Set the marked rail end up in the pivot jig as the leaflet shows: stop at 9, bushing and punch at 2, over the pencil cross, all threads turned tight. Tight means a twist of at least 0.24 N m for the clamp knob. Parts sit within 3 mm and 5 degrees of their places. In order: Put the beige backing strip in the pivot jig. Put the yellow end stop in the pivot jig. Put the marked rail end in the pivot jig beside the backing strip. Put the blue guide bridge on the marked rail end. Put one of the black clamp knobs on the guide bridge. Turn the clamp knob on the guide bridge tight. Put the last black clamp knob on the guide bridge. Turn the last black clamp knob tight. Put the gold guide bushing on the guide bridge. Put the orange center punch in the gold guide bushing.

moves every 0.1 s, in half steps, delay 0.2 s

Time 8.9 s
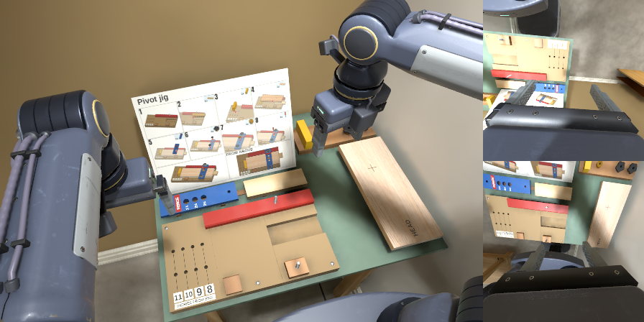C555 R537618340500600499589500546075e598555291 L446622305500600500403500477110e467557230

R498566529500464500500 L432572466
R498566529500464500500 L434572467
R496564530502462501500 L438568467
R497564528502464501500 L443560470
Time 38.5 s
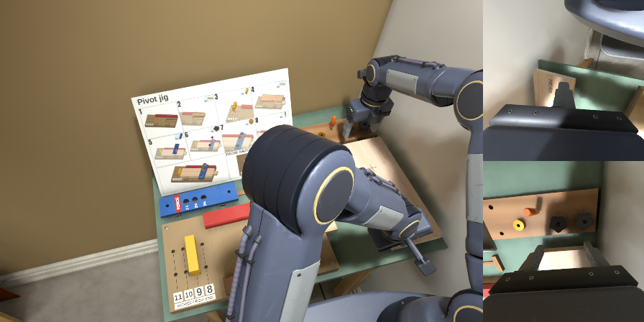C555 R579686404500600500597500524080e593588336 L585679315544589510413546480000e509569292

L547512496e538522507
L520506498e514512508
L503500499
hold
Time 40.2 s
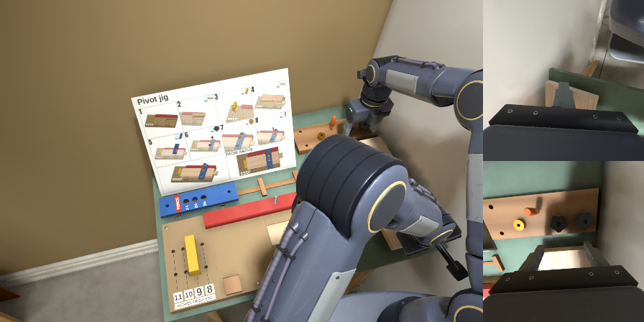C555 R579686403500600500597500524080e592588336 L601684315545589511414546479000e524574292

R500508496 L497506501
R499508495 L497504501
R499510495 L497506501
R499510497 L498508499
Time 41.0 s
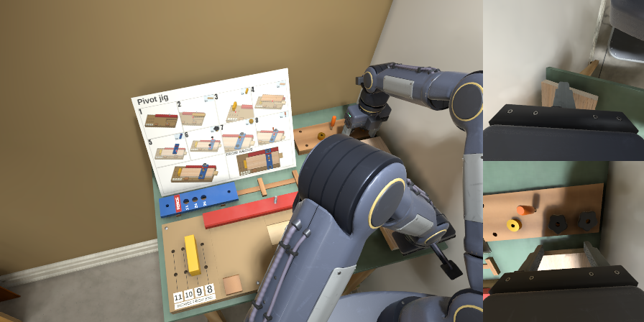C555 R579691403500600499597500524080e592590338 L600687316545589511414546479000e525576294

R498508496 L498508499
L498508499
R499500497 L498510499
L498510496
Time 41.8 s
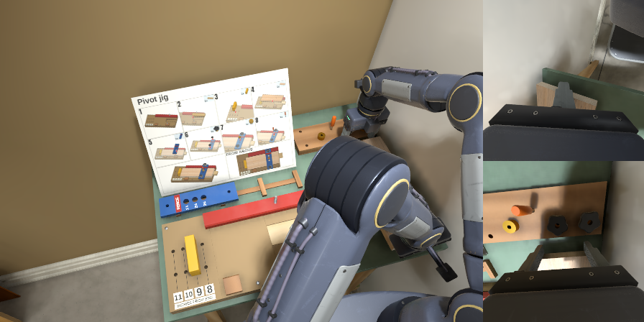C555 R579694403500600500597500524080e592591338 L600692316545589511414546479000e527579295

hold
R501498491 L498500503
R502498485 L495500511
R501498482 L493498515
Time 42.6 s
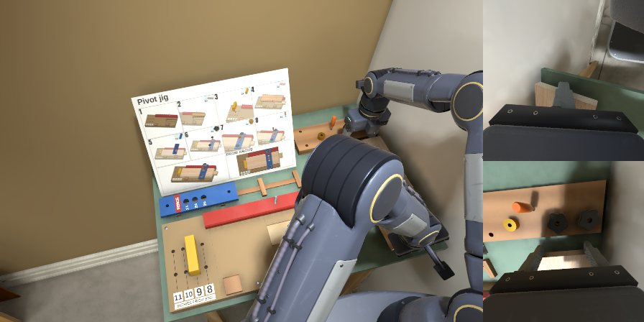C555 R579693402499600502597500524080e593589337 L600693317545589509414546480000e526580297

hold
R498484473494504499500 L477478519504500500500
R490468470494506499500 L460460516504502500500
R479462466492506498500 L448452513505504499500
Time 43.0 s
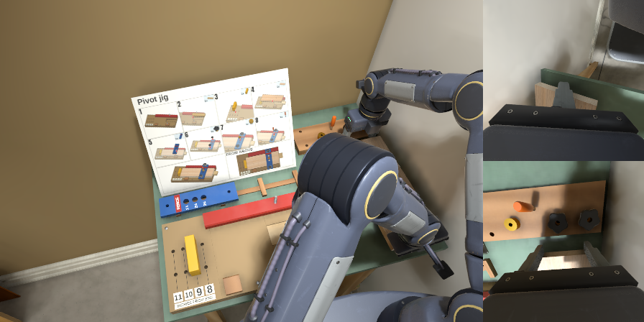C555 R579693402499600503597500524080e593589337 L600693317545589508413546480000e526580298

R478468463492508498500 L443458510505506499500
R489478465492516498500 L434466509505514499500
R503486464491526499500 L423474507505522499500
R502492462491530499500 L411480507505526499500
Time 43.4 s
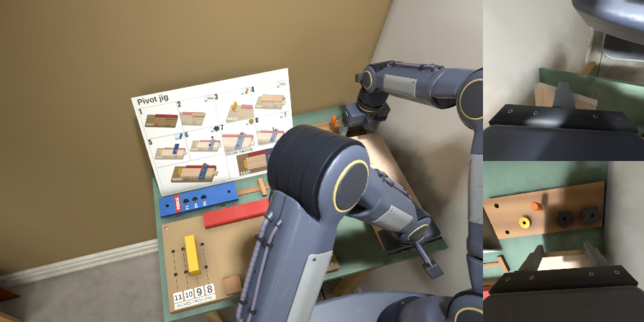C555 R575685400499600504598500518080e591584333 L591686314545589505412546485000e514575298

R495492455491532499500 L401480505505526499500
R489490449491532499500 L399480504507526497500
R486490447491530499500 L401478505507528497500
R482492445491530499500 L403480509507528497500e378520489
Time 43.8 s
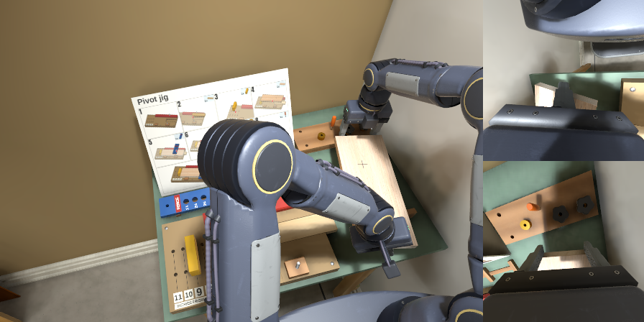C555 R575682398500600504600500497080e590581331 L573683310545589495411545502000e493575302

R480492441492530502500 L404480512507528497500e384522479
R476492436492530502500 L401482512508528498500e390522468
R472492434492530502500 L404482512508528498500e405518461
R472494431492532502500 L406486516507528497500
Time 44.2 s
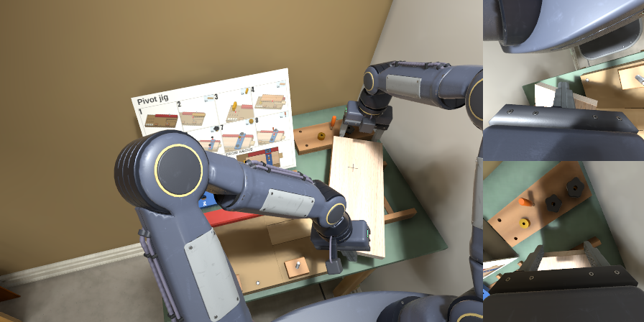C555 R574680392500600503597500477080e588576326 L554680307544589485413546520000e467579300

R473496432492530502500 L412488517508528495500
R474498431492530502500 L419488521508528495500
R474498428492530502500 L422490520507528497500
R470498426492532505500 L424492521507528497500
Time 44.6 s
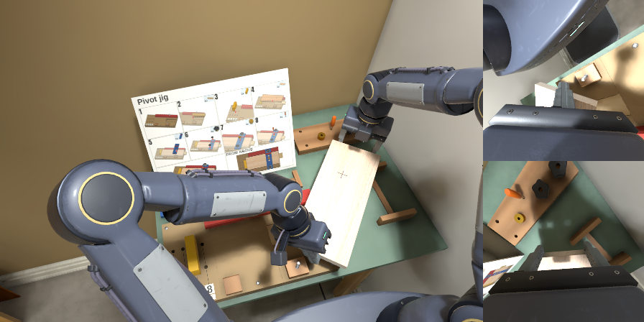C555 R571678383501600503588501453080e585571320 L530678305539588475422547541000e449583291

R466500425492530505500 L425494523508528495500
R462500423493532503500 L427494524508530495500
R459500421493530503500 L432494524507528497500e473518483
R456498422494530506500 L433494525507528497500
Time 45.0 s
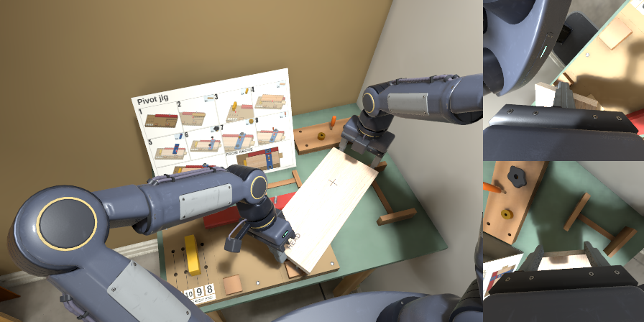C555 R568678372501600503575501434081e583566314 L511678306533588466433547558000e440585284

R454498418494532506500 L433494525506530494500
R452498417495532504500 L439494524506530494500
R448498419495530504500 L443494524505530496500
R444498419494530506500 L445496525505530496500
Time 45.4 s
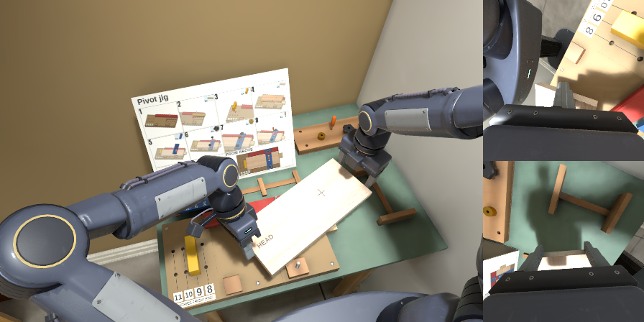C555 R565678361501600502561501420081e580562306 L495677308525588460446547570000e434588279

R444498419496532507500 L451496526504530493500
R448498424497530505500 L462496528504530493500
R452500429497530505500 L472500527504530493500
R456514450499518506500 L487514518504520493500e489526514
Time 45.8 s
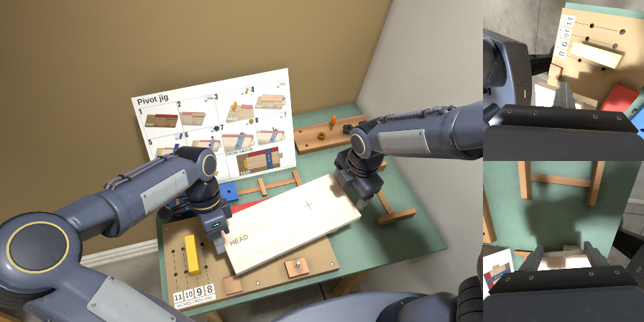C555 R557679345502600501538500407081e575559298 L477677311515588455466547581000e432590278

R456528469499510506500 L498530508
R464538483 L511540505504502493500
R472538492 L521540504
R477524495 L527524505
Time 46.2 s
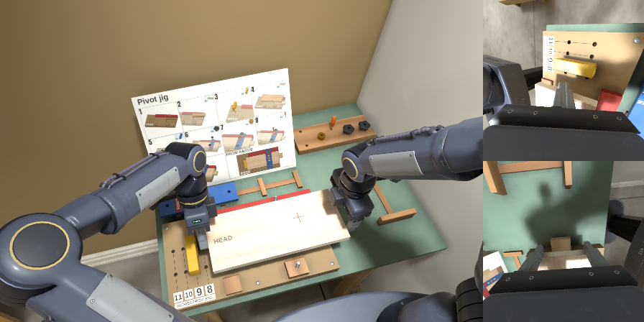C555 R553681335502600501524500403081e569559294 L468680314508588453478547585000e429594280

L527506505
hold
hold
hold
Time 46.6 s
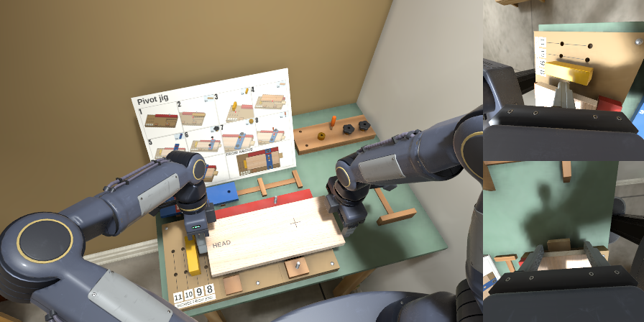C555 R552689334503600500523499403081e565562298 L467687314508588454479547586000e428597281

R479502499500498507500 L529502506
R481508500 L531510507
R479514499 L531516507
R478516498 L527518505
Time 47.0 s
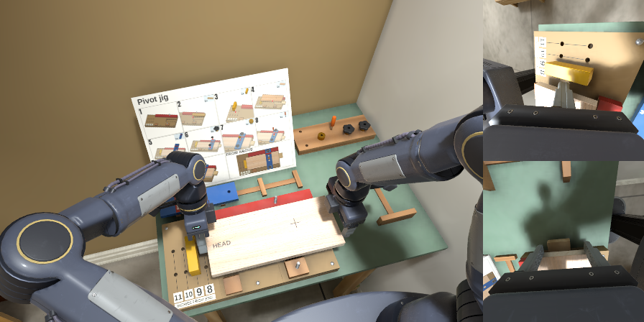C555 R552689334502600500523499403081e565562299 L467688314508588454479547586000e428598282

R477518495 L527518505
R477516495 L527518505
R479508496 L527510505
hold
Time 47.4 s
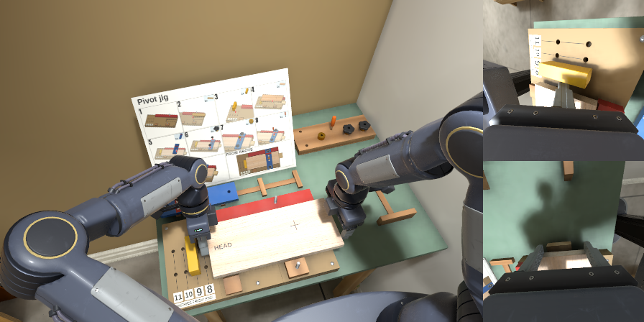C555 R552693335502600500523500403081e564564302 L467692314508588454479547586000e428600284

hold
R482498499 L518496504
R488498500 L511494502
R495498501 L503490502
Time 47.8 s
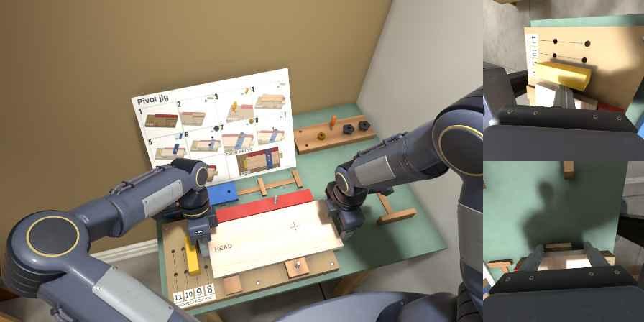C555 R552695335502600500523500403081e563565303 L467694314508588454479547586000e428601284

R502498501 L498480503
R504498500 L495458511e502486489
L496440518502500501540e506478490
L496444530508500502540
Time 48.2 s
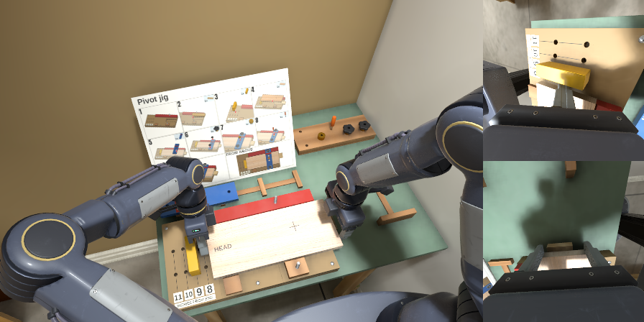C555 R552695335500600500524500403080e564565304 L466691315510588455480547586000e428600283

L493458542517500503540
L491478553526500507540
R499498497 L490490559533500508540
R487500494 L489494564537498508540
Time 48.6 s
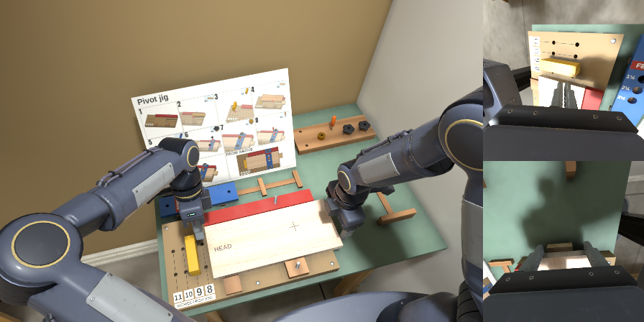C555 R552695335500600500524500403080e565565304 L465681323509592462479539590010e429595280

R475500492 L488496563537498508540
R469500490 L489502561537500508530e500496493
R471498490 L489510561533500508500e497506501
R477498491 L487528567520500505500e497528528
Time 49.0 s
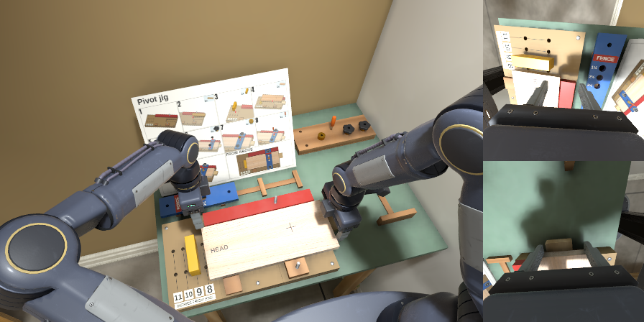C555 R549695334500600500523500403080e563565304 L462680336503599488477513596068e431591278

R484500495 L486544573e498550553
R492500498500500500500 L487550564
L490544543
L495524520
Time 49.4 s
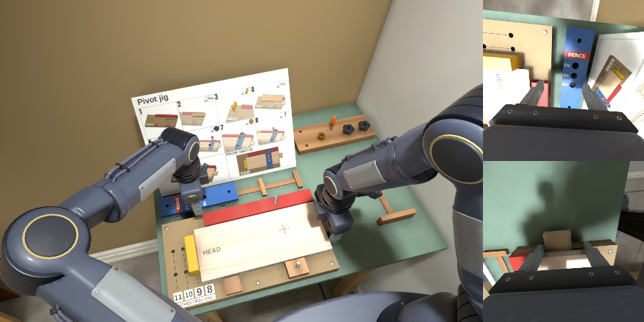C555 R545695333500600500523500403080e560566302 L459688351500600499477500597076e430597284

hold
hold
hold
hold
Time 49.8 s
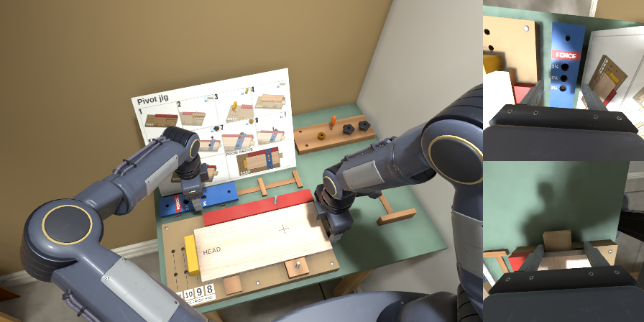C555 R545695333501600500523500403080e559566302 L458692356500600500477500597076e431603289

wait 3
L501498498
hold
hold
R494498499 L501500498
L501506498
L503510499
L503512499
L503510499
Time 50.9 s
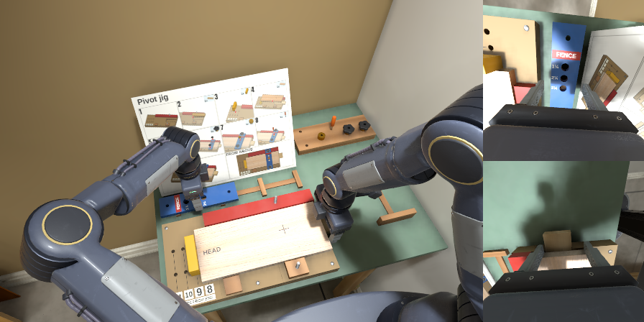C555 R545695333501600500523500403080e559566302 L458693356500600500477500597076e431603289

L501510498501500498500
L501508498
L501510498
L501510498
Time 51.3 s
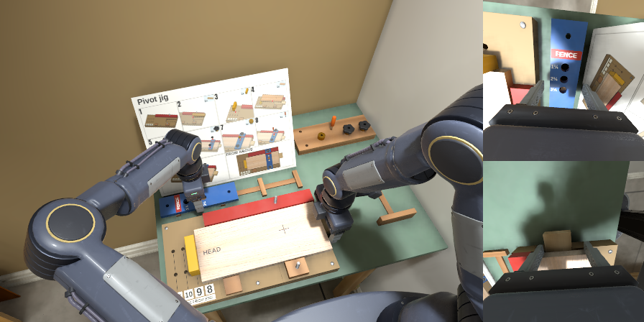C555 R545695333501600500523500403080e559566301 L459695356500600500477500597076e430604290

L501510498
L501510498
L501510498
L499510497
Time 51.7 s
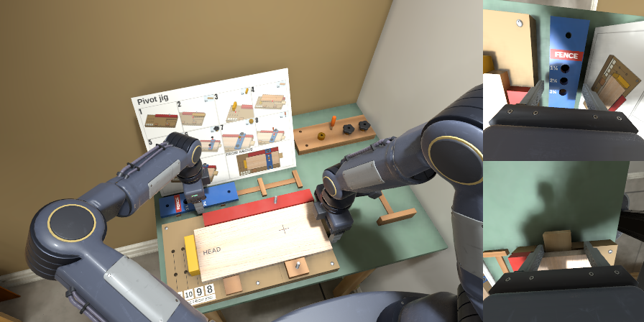C555 R545695333501600500523500403080e559566301 L459697356500600500477500597076e430605291

L499506497
hold
hold
L501498498500500500460
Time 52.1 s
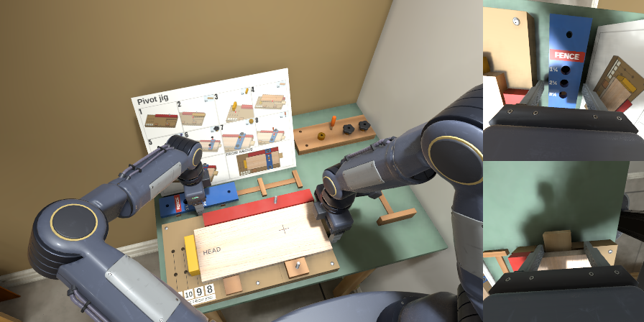C555 R545695333501600500523500403080e559566301 L459700356500600500477500597076e430606291

L500498500500500500460
L500498500502500501460
hold
L499498497500500500460
L499500497500500500460
L501500498500500500490
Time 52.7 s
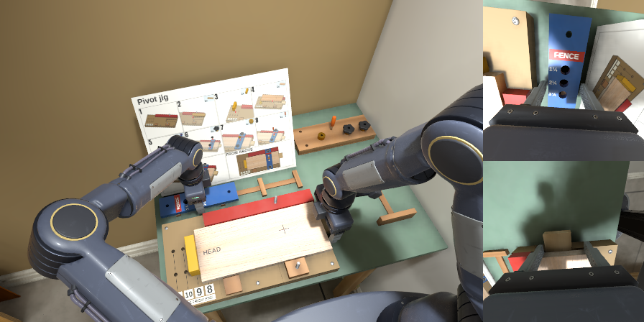C555 R545695333501600500523500403080e559566301 L459700356500600501477499597059e430606291

L501500498500500500490
R500494500 L501486498500500500490
R510486503 L501458498
R519466511 L505428499e503470483
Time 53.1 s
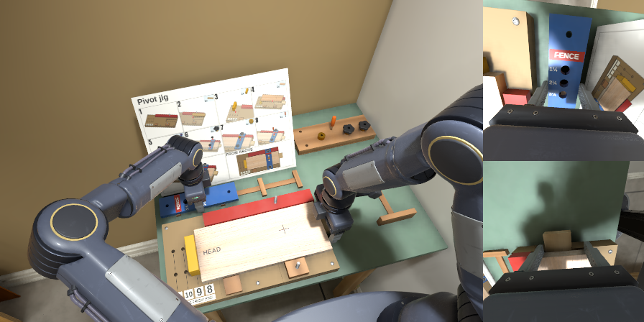C555 R545695333501600500523500403080e559566301 L459700356500600500477500597058e430606291

R524440519 L514412492
R525428536500500500472e555472479 L523420488500506500500
R530432558e549484497 L530448485500520500500
R534450582 L535476484500530500500
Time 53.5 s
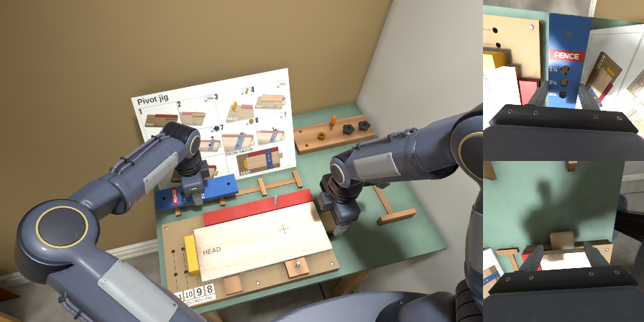C555 R548686336500600500524500403080e565562298 L460685355500600501477499597058e431600288

R536474595 L539490482500536500500
R536492602 L546494479500538500500
R536498602 L551496475500538500500
R536500599 L552496473500538500500
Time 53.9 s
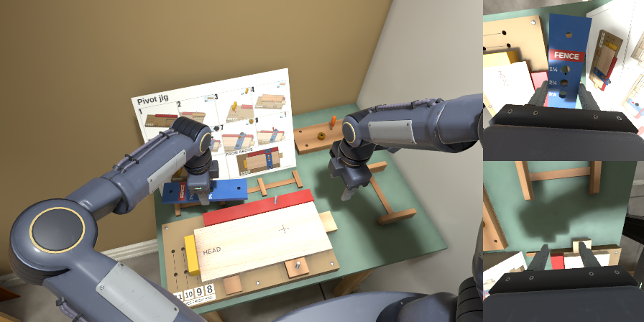C555 R555677354500600500524499403053e573561301 L468681351500600501500499600058e432596286

R535498601 L552496473500538500500
R535498601 L553496474500538500500e506506513
R535498603 L553496474500538500500
R535500601 L552496473498538499500
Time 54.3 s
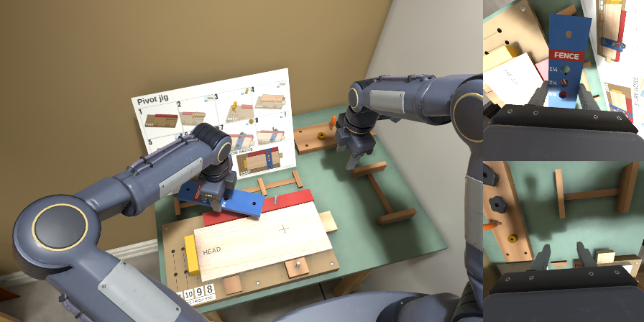C555 R562677377500600499524499403052e574569314 L478681346500600501528499596058e434595287

R535498603 L552498473500538500500
R536500602 L553498474500538500500
R535506601 L553496474500538500500
R526520581 L552496473500538500500
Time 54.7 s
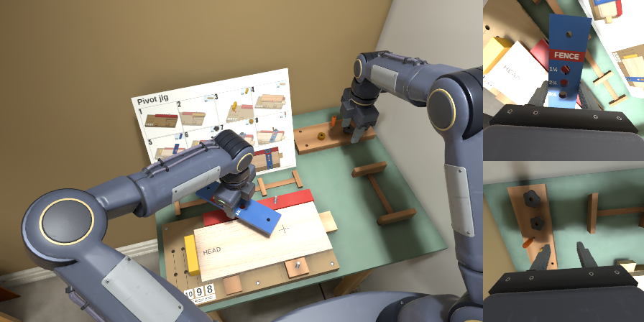C555 R570677399500600499524499403052e576580328 L489681341500600500554500584058e436595289

R518540548 L552496473500538500500e513510524
R507542519 L552496473500538500500
R501522505 L552496473498536499500
L552498473500538500500
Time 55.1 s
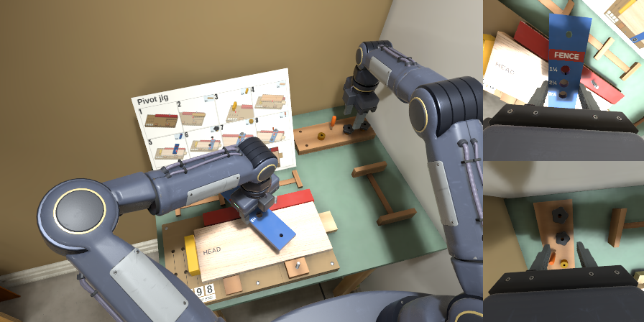C555 R575683413500600499524499403052e578595340 L500681336500600500576500565058e439596294

R499498497 L553498474500540500500
L551496475500538500500
L547496477500534500500
L536496480500526500500
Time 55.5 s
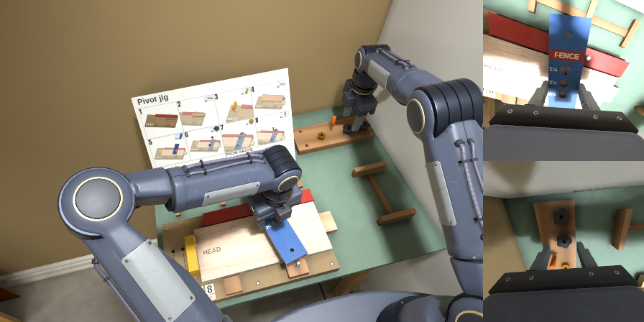C555 R575685414500600500524500403052e578597341 L511681330500600500591500541058e443597299

L523496486500518500500e511512513
L512496491500510500500e504512509
Le501508505
hold
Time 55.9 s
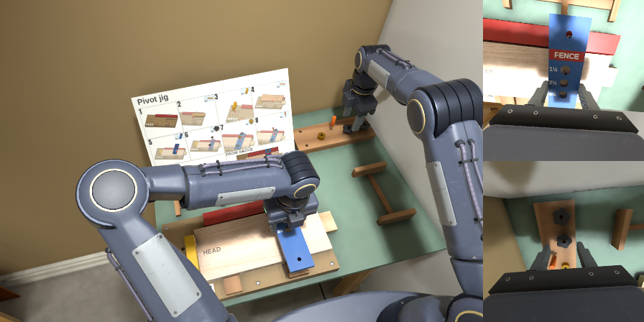C555 R575685414500600500524500403052e578597341 L518681327499600500597501524058e447598303

L501498498
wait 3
L498498496
L498500496501500498500
L497504498
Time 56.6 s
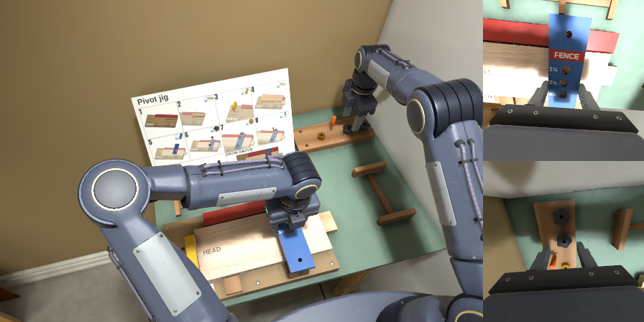C555 R575685414500600500524500403052e578597341 L519681327500600500597500524058e448599304

L498506499
L499508497
L502508497
L500512496
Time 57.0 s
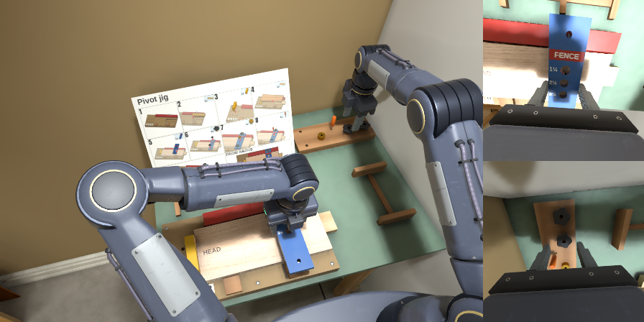C555 R575685414500600500524500403052e578597341 L518682327500600500597500524058e447600304

L501496498
hold
hold
hold
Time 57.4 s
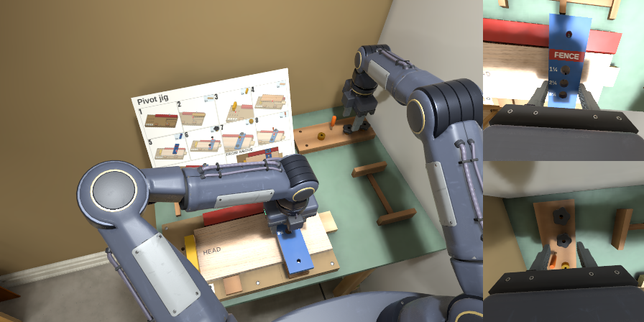C555 R575685414500600500524500403052e578597341 L518682327500600500597500524058e447599304

hold
hold
L500498496
L500500496
L499500497
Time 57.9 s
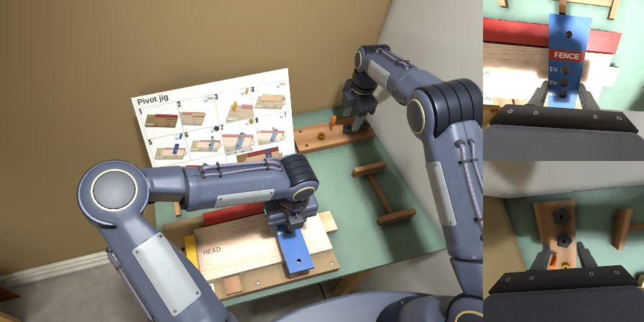C555 R575685414500600500524500403052e578597341 L518682327500600500597500524058e447599304

L501500498
L501502498
L501502498
L499502497
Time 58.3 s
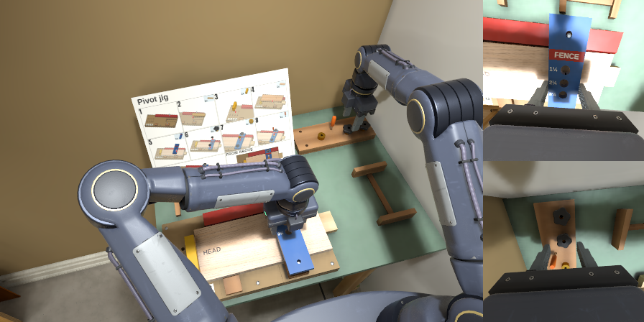C555 R575685414500600500524500403052e578597341 L518683326500600500597500524058e447600304

L499502497
hold
L501500498
L501502498
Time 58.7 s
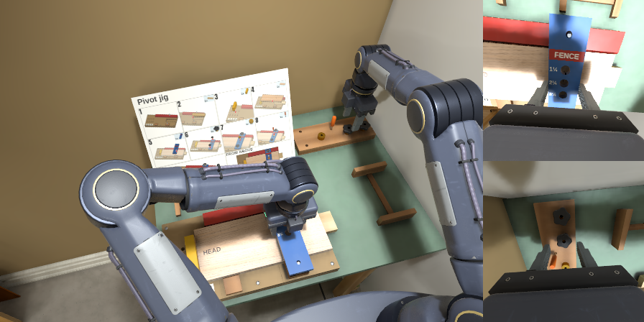C555 R575685414500600500524500403052e578597341 L518684326500600500597500524058e447600304

L501502498
L501500498
L501500498
L501502498
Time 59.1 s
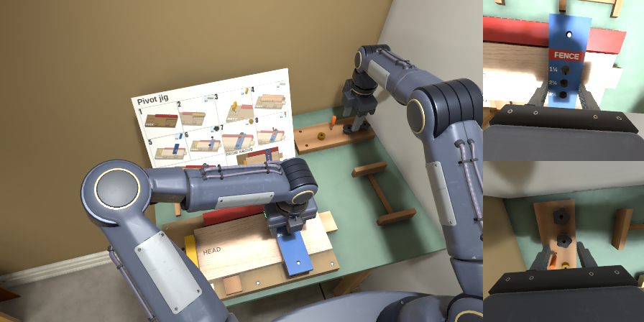C555 R575685414500600500524500403052e578597341 L518685326500600500597500524058e447601305

L499502497
L499502497
hold
L501500498
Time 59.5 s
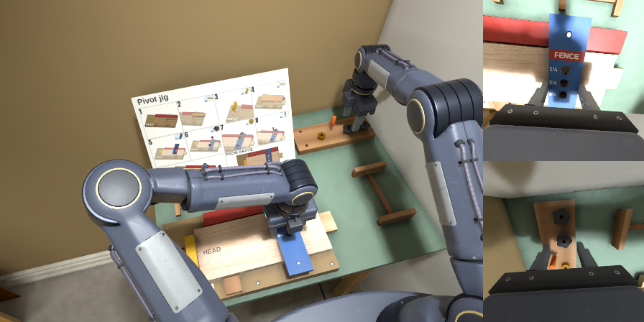C555 R575685414500600500524500403052e578597341 L518686326500600500597500523058e447601305

L500502500
L498502499
L499502497
hold
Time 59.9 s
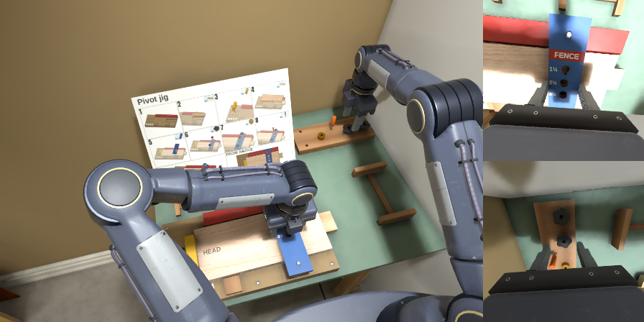C555 R575685414500600500524500403052e578597341 L518687327500600500597500524058e447602306

L501500498
L501502498
L501502498
L501500498
